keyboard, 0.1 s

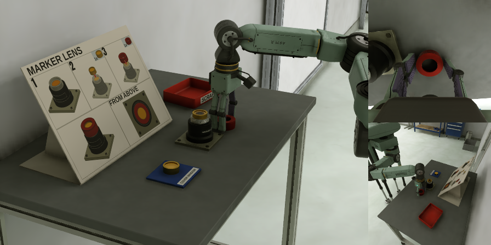R 118 705 1576, 0 100 0, 54 0 84, 66. Camera 727, 0 41 91, 100 0 0

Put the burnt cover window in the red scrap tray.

> r2 z2
